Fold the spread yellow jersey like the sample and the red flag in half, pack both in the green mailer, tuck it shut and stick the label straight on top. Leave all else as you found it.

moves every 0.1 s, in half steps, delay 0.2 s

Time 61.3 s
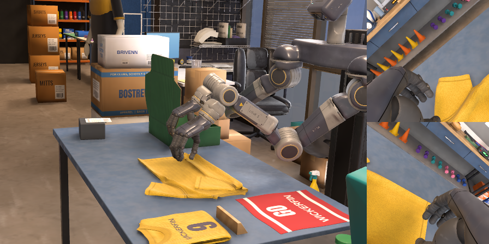C513 R503621688490599497405490472032t515523624i521570625m504570626r488571622l472572609e562606763 L506618616494600499594506534032t515476624i521430626m504430625r488429621l472428609e595613641

L462496507503506500500e477482444
L469508497500504497500e481484439
L477518486500500494500e486484441
L484522476501496493500e490484445
L490524473501496493500e494486452
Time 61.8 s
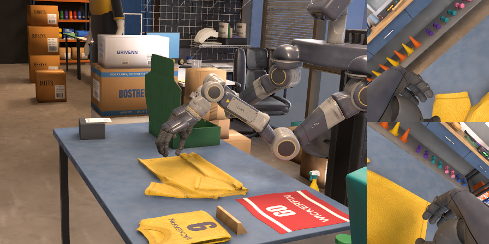C513 R503621688490599497405490472032t515523624i521570625m504570626r488571622l472572609e562606764 L495617618494600500595506529032t515476624i521430626m504430625r488429621l472428609e589609626

L496520476500496494500e497488463
L501514482e500494477
L503506491500498500500e500496489
L503500497e499498496
L503498497500500500500
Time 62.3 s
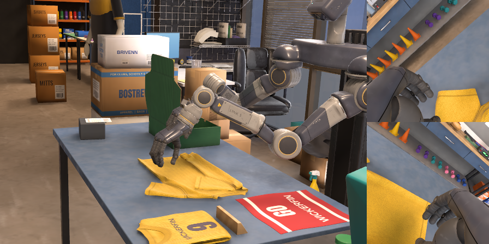C513 R503621688490599497405490472032t515523624i521570625m504570626r488571622l472572609e562606764 L492624612500600500595500532032t515476624i521430626m504430625r488429621l472428609e588606615

hold
L503498500
L501498501
L499496504501502501500
L494494511500504503500e496490490
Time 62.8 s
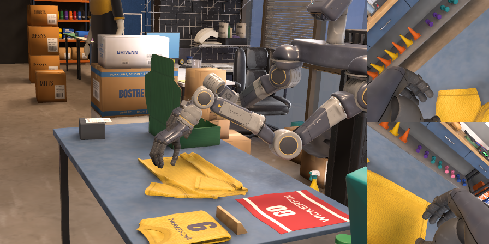C513 R503621688490599497405490472032t515523624i521570625m504570626r488571622l472572609e562606764 L492624612500600500594500533032t515477624i521430626m504430625r488429621l472428609e588606615

L487494518500506503500e493484482
L485496521500506503500e491480477
L483502523500506503500e491478475
L483506520500506503500e491472469
L487512513501506501500e491470466
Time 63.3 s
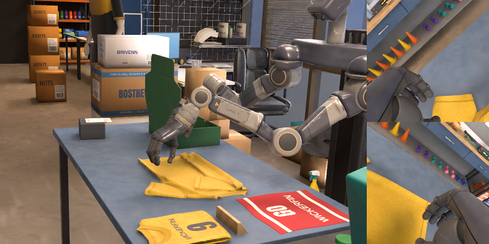C513 R503621688490599497405490472032t515523624i521570625m504570626r488571622l472572609e562606764 L489623617498600500596502528032t515477624i521430626m504430625r488429621l472428609e586601610

L490514501e494470466
L491520492500500500500e496470467
L494522483501496499500e494468469
L497520475501494499500e497470472
L500518472500494497500e498474479
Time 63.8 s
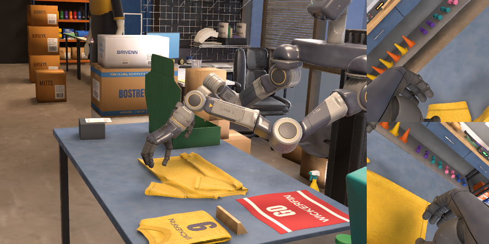C513 R503621688490599497405490472032t515523624i521570625m504570626r488571622l472572609e562606764 L485627618498600500597502525032t515477624i521430626m504430625r488429621l472428609e585595602

L501514473500494497500e499478484
L503508477e499486487
L503504486500498500500e500492494
hold
L503498500
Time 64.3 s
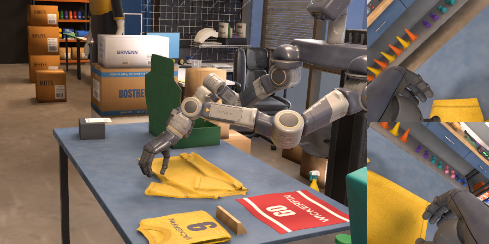C513 R503621688490599497405490472032t515523624i521570625m504570626r488571622l472572609e562606764 L484632612500600500595500531032t515477624i521430626m504430625r488429621l472428609e584589596

hold
hold
R494498497t500497500i500503500m500503499r500503500l500503500 Lt500503500i500497500m500497500r500497500l500497500
R484498493
R476500490501502499500m500502500
R469502489 L504500499
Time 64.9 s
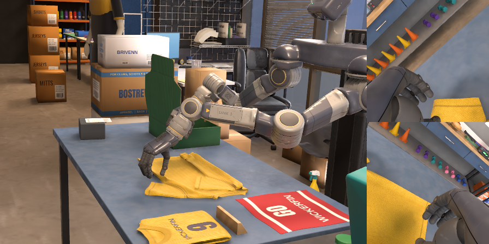C513 R502621688490599496405490472034t515522624i521572625m504572625r488572622l472574609e561605763 L484632611500600500595500531034t515478625i521429626m504428625r488428621l472426609e584588596

R459504487501502499500 L504502499
R453504485503502497500 L504502499500500503500
R453508485504502499500 L503502497
R455512486503504500500e472484478 L503504497
R459514487501504499500 L504506499
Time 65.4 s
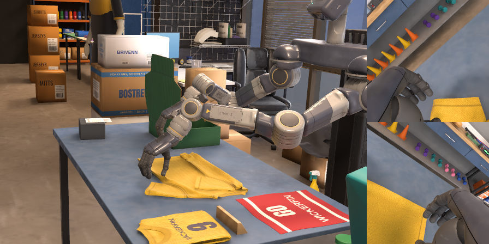C513 R491623685493600499404493473037t515521624i521573625m504573625r488574622l472575609e553602757 L484633611499600500595501531038t515479624i521427626m504427625r488427621l472425609e585589595

R463516489501502499500 L504506501
R467516490503502500500 L504506499
R473518490504504499500 L504508499499500501500
R477520492 L504508499
R483522494501502499500 L503508500
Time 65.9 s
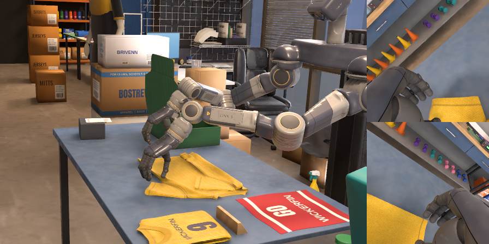C513 R480627682495600501403495476037t515521624i521573625m504573625r488574622l472575609e549600752 L484635611499600500595501531038t515479624i521427626m504427625r488427621l472425609e585590595

R487526496 L503512500
R489530497 L504516499
R490534499500500500500e500504492 L503518497
R491534497 L503520497
R494532497500500500500 L503518500
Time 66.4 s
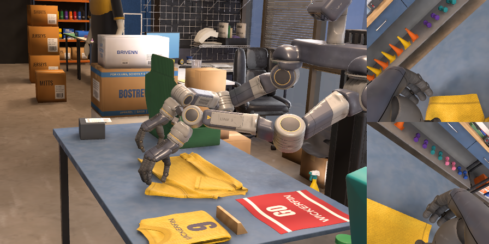C513 R474635681496600503403497477037t515521624i521573625m504573625r488574622l472575609e547601748 L484639611499600499595502531038t515479624i521427626m504427625r488427621l472425609e586592596

R499528499 L504514499
R501520499 L504510499
R503512500500500500500 L504508499
R503504500 L503504500
R503500500
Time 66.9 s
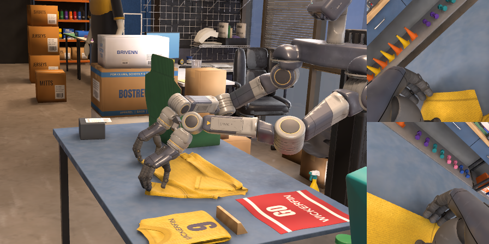C513 R473643680497600503403498477037t515521624i521573625m504573625r488574622l472575609e549603747 L484644610499600499595502531038t515479624i521427626m504427625r488427621l472425609e586594596

hold
hold
hold
R503504500 L503504500
R503508500 L503508500
hold
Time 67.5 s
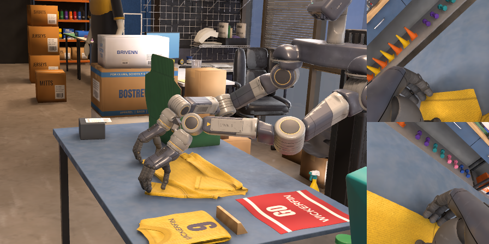C513 R473644680497600503403498477037t515521624i521573625m504573625r488574622l472575609e549604747 L484644610499600499595502531038t515479624i521427626m504427625r488427621l472425609e586594597

R501500499
R501500499 L504500499
R501502499 L503504500
hold
R503504500t500500501 L503504500
hold
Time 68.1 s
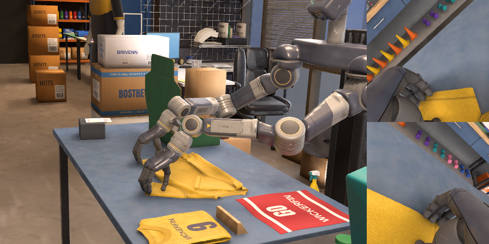C513 R473645680497600503403498477038t515520624i521573625m504573625r488574622l472575609e549604747 L484645611498600499595502531038t515479624i521427626m504427625r488427621l472425609e586594597

hold
R500506500 L501506499
Rt501500500
Lt501500500
hold
R503506500500500500500
hold
Rt500505500i500497500m500495500r500496500l500496500 Lt501496500i500505500m500504500r500504500l500505500
Ri500496500r500495500l500495500 Lt500495500m500505500
Rt500505500i500496500m500495500r500495500l500495500 Li500506500r500504500l500505500
Rt500505500i500496500m500494500r500495500l500495500 Lt500496500i500506500m500505500r500504500l500505500
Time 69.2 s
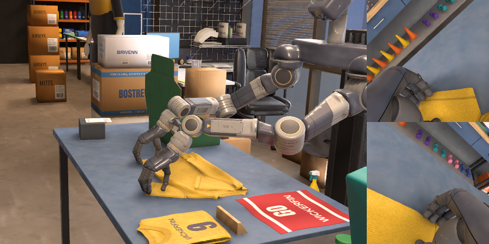C513 R473645680498600503403498477036t515521625i521573625m504572626r488573622l472575609e549604747 L484646611498600499595502531037t515479624i521428626m504427625r488427621l472426609e586594598

Rt501505500i500496500m500495500r500495500l500495500 L504508499t500496500i500506500m500505500r500504500l500505500
R500506500t501505500i500496500m500494500r500495500l500495500 Lt500496500i500506500m500505500r500504500l500505500
Rt501506500i500496500m500494500r500495500l500495500 Lt501495500i500506500m500505500r500504500l500505500
Rt500506500i500496500m500494500r500495500l500495500 Lt500495500i500506500m500505500r500504500l500505500
Rt500506499i500496500m500494499r500495500l500495500 Lt500495500i500506500m500505500r500504500l500505500
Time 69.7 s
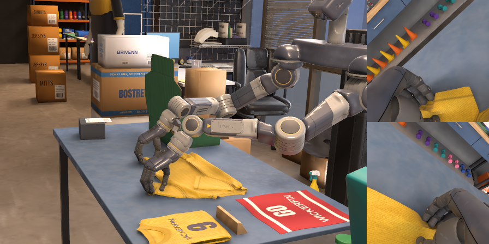C513 R473645680498600503403498477022t515527625i521565625m504562626r488564622l472565609e549604747 L484645611498600499595502531022t515474624i521438626m504436625r488435621l472435609e586594597

Rt500506499i500496500m500494499r500495500l500495500 Lt500495500i500506500m500505500r500504500l500505500
Rt501506500i500495500m500495500r500495500l500495500 Lt500495500i500506500m500505500r500504500l501505500
Ri500495500m500495500r500495500l500495500 Lt500494500i500507499m500505500r500504500l501505500
Rt501504500i500495500m500495500r500495500l501495500 Lt500494500i500507499m500505500r500504500l500505500
Rt501506500i500495500m500495500r500494500l501495500 Lt500494500i500506499m500505500r500504500l500505500
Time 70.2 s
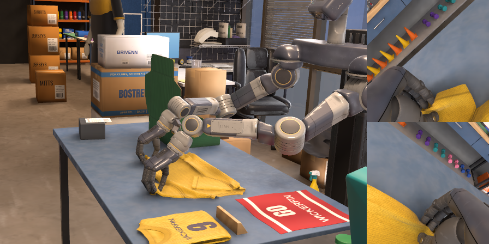C513 R473645680497600503403498477008t514534624i521559625m504554625r488556622l472558609e549604747 L484645611498600499595502531008t515468625i521446626m504444625r488441621l472443609e586594597

Rt501507500i500495500m500495500r500494500l500495500 Lt501493500m500505500r500504500l500505500
Rt501502500i500494500r500495500l500495500 Lt501498499m500505500r500505500l500504500
Ri500494499m500496499 Lt501494498m500502499r500507500
Ri500492498 Lt502479493i499510496m500505497r500507500
Rt502520494i499491497m500494497 L504508499t504465485i498517492m501508495
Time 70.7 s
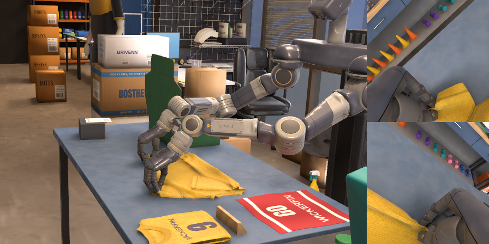C513 R473645680497600503403498477001t514535626i521554626m504550627r488548622l472550609e549604747 L484645611498600499595502531001t514466626i521451625m504450626r488447622l472450609e586594597

Rt504534486i498485493m501491495 Lt506456477i497522488m501511494
Rt506545477i497479489m502488493
hold
hold
Ri498476488
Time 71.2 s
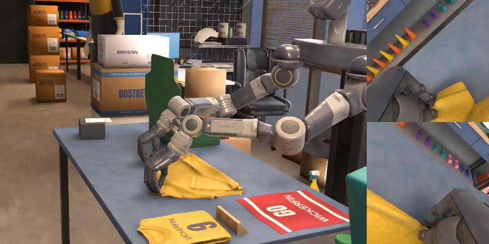C513 R473645680497600503403498477000t515539625i520553626m502548626r488547622l472549609e549604747 L484645611498600499595502531000t515463625i521449626m503451625r488453621l472451609e586594597

R501508499t505541477m503488493
hold
hold
L501508499
hold
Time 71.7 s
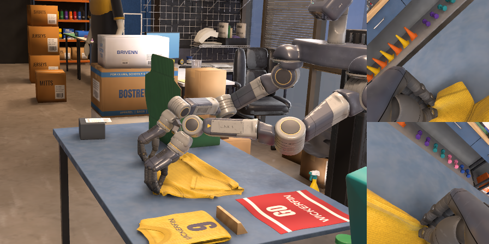C513 R473645680497600503403498477000t516540625i521554627m505549626r488547622l472549609e549604747 L484645611498600499595502531000t515463625i522449626m503452624r488453621l472451609e586595597

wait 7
R503506500 L501502499500498500500
R503504500 L504494499500498503500
R503500500500500503500 L506484500
R504494501 L507474501499498504500
R504490501499500504500 L510466501499498504500i496525487
R504486501499500507500 L514464503499498504500
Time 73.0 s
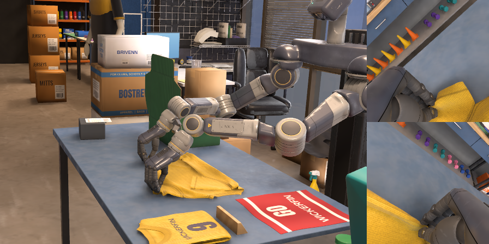C513 R473645680496600503403497477000t516541625i521554627m505549626r488547622l472549609e549605747 L485643611497600499595503532000t515462625i522449626m503452624r488453621l472451609e587595595

R504484501499500507500 L516464504497498506500
R506486500499500507500 L517466506499498507500
R507488501499498507500 L520466508499498507500
R507488501499498507500 L526468508496496507500
R509488503499500507500 L528470511496496507500
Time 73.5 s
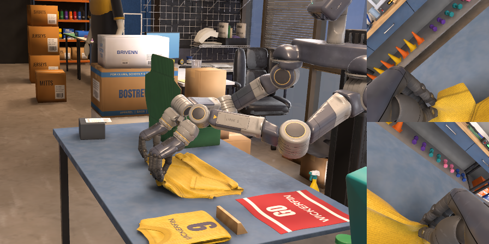C513 R473642681490600501403491477000t516541625i521554627m505549626r488547622l472549609e551606749 L488634612491600497594509534000t516462625i522449626m503452624r488453621l472451609e590596591

R510488501497498509500 L528470511499498507500
R511490503497498509500 L530474513499498507500e511502483
R511492503499498507500 L533478513496496507500
R511492503497498509500 L535480513496496507500
R510492504496498510500 L538482515499496507500
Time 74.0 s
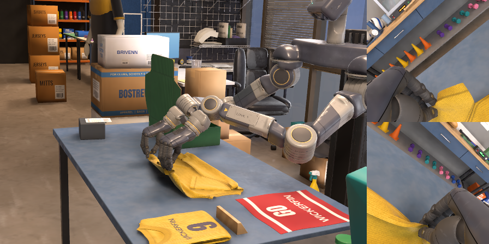C513 R475639681484599499404484476000t516541625i521554627m505549626r488547622l472549609e554608752 L494627615485599494592516536000t516462625i522449626m503452624r488453621l472451609e593598587

R513492504497496509500 L540484517497496506500
R513494504497496509500 L540486517497496506500
R514496506497498509500e518508513 L541490518496496507500
R514496506496498510500 L541492518496496507500
R511498506494496509500 L543498517497498506500
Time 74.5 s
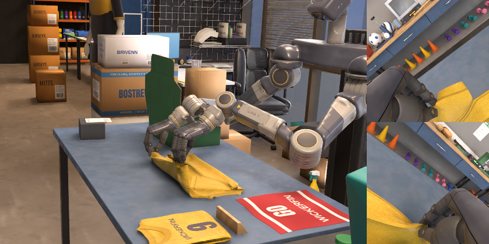C513 R477637682475597496407475474000t516541625i521554627m505549626r488547622l472549609e561612755 L505622620477597490589525539000t515462625i523449626m503452624r488453621l472451609e598602585

R513500504496496507500 L541504515497500506500
R516500504497498509500 L540510517497500509500e520518494
R514500506497498509500 L540514517497500509500
R513500504496498510500 L540514517496500507500t505459478
R514502506496498510500i498475488 L540516517497500506500
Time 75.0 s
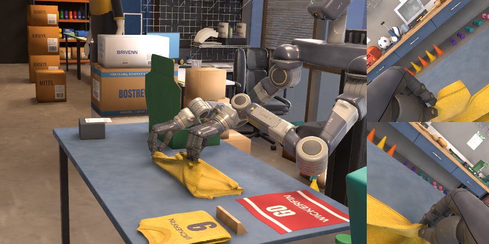C513 R480637684468594492410467472000t516541625i521554627m505549626r488547622l472549609e566615758 L514622624471595487586532539000t515462625i523449626m503452624r488453621l472451609e602606584

R514504506497496509500 L535518515497500506500
R513504504497498509500 L533520515497500506500
R513504504496498510500 L531524514497500506500m502509495
R513506504496498510500 L530526510497500506500e521516498
R513506504497498509500 L527524510497500506500
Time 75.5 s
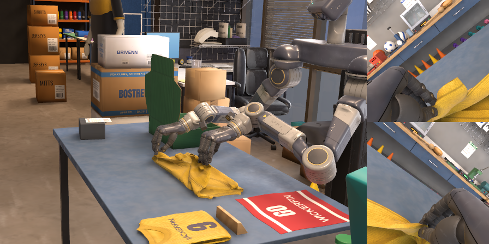C513 R483638685459590487414457472000t516541625i521554627m505549626r488547622l472549609e577621759 L525628629464592484584539538000t516461625i523448626m503452624r488453621l472451609e610614585

R510506504497500506500 L521522507499500504500
R509504503499500504500 L516518507497500503500
R506502500499498504500 L511512506
R504500501 L507506501
R503500500
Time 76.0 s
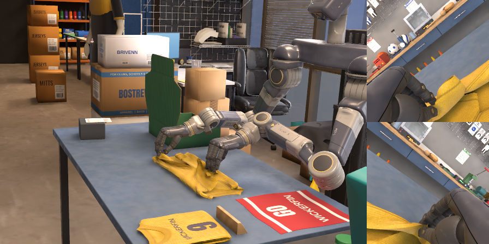C513 R485640686454587484417451472000t516541625i521554627m505549627r488547622l472549609e584625758 L530634631460590482582543537000t516461625i523448626m502452624r488453621l472451609e614618586

hold
hold
hold
L503498500501500501500
hold
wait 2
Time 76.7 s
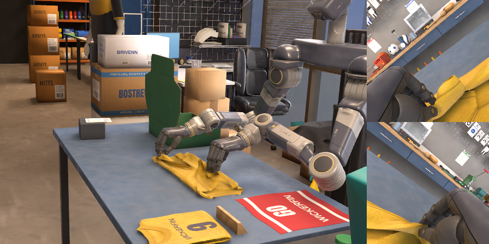C513 R485640686453587484418451472000t516541625i521554627m505549627r488547622l472549609e584625758 L530634631460590482582544538000t516461625i523448626m502452624r488453621l472451609e614618585

Rt504539478 L501502499i495526487
R503500500501500499500t502527486i499484493m499495495r499505500l499506501 L501504499t503472486i497516492m502503497r499495501l499495501
R503502500503500497500t500503496i500502498m499511500r499513501l498513501 L503506500500500497500t500496497i498498498m502488501r499485501l499488501
R503502500501500496500t498484500i499514499m499518499r499522500l499520501 L503508500501500496500t499514500i498485500m501479502r499480501l499481501
R503500500503500494500t498480501i498515499l501518499 L503508500501500496500t499518500i499481500m501485500r500480501l500485500
R504500501503500494500t499479501i498516499m500513499r501510499 L503508500503502497500t500519501i498483499m501486500r501489499l501492499
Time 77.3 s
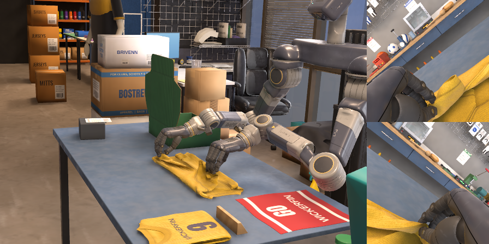C513 R486641686455588484417452471000t516542623i523556626m504554626r487555622l471557610e583624758 L531635631462591482582542538000t515459624i523445626m503446624r487444622l471443610e614618586

R506500500501500496500t500492500i499506500m500506500r501504499 L504508501503502497500t500508500i499494499m500494500l502494499
R508500500501500496500t500499500 L506506500501500496500t500501500m500497501
R508500500503500494500r500501500 L506506500501500496500i500502500
R507500501503500494500 L506506500501500496500l500499500
R507500501503500494500e487490507 L506504500501500496500
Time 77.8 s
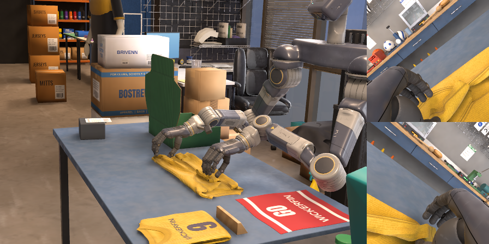C513 R487641686460591487414458470033t515523624i521571625m504570625r487570621l472572609e581622760 L531638632465592485584538538032t515477624i521429625m504430626r488430621l473428609e615619586

R507500501501500493500e487488507 L506502503503500497500
R509498503501502493500e486488506 L506500503503500494500
R509498503504502490500e482486507 L507498501504500490500
R511498503506500486500 L509498503506500489500
R513496504506500483500 L511498503507500487500
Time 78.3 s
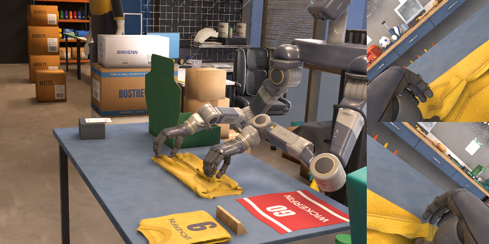C513 R489642687467594489411465470032t515523625i521570625m504570625r487570621l472572609e577619762 L533639632471595487586532539032t515476624i521430625m504430626r488430621l473428609e615619586

R517496506507500482500 L514498503507500484500
R518496507507502482500 L516496507507500484500
R518496507507502482500 L517496508507500484500e486492500
R517496506506500483500 L518498507507500484500
R517496506506502483500 L517498506507500487500
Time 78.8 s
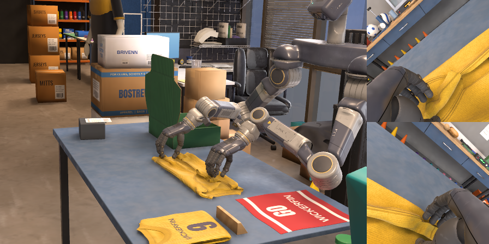C513 R493641689482598495407481469032t515523625i521570625m504570625r487570621l472572609e572615763 L536639634483598493590518540031t515476624i521430625m504430626r488430621l473428609e613618587

R516496507504502484500 L517496506507500487500
R516496504504502487500 L518496507506500489500
R516496504503502489500 L518498507504502490500
R516496504503502489500 L517498506504500490500
R516496504504502490500 L517496506506500489500
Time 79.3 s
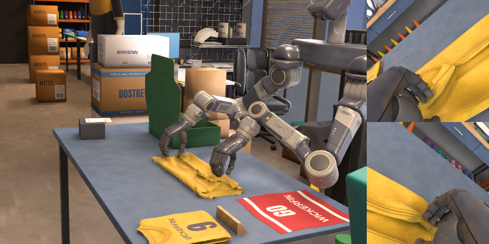C513 R497641691496600499405496470032t515523625i521570625m504570625r487570621l472572609e567611763 L541638636496600499591505541031t515476624i521430625m504430626r488430621l473428609e611617588

R514494503504502490500 L517496506506500489500
R514494503504502490500 L517494506504500490500
R514492503503502491500 L516492504501500493500
R516488501 L514490503501500496500
R517482497e493490504 L516484501
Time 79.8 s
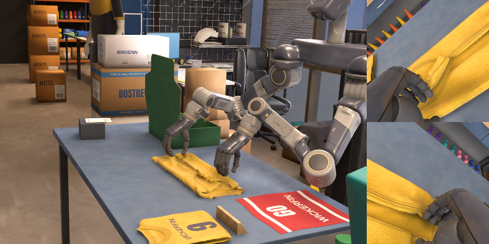C513 R502640692507600502404507472032t515523625i521570625m504570625r487570621l472572609e564608763 L546637638506600503591493541031t515476624i521430625m504430626r488430621l473428609e609617589

R518474493 L517476500
R521466490 L517468497500500503500
R521460487500500503500 L517462494499500504500e491484492
R520454486 L514460491e487480490
R520454486499500501500 L514460491499500501500
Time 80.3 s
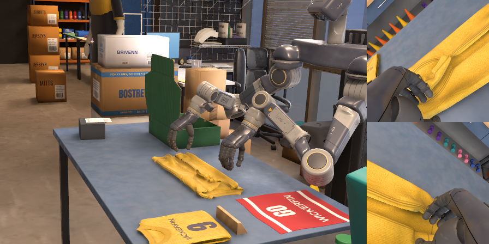C513 R506632690506600502404507472032t515523625i521570625m504570625r487570621l472572609e561606763 L550630638505600503591494541031t515476624i521430625m504430626r488430621l473428609e608615588

R515464487499500501500 L513466493
R511474491 L508474494
R507486496
L504496499
hold
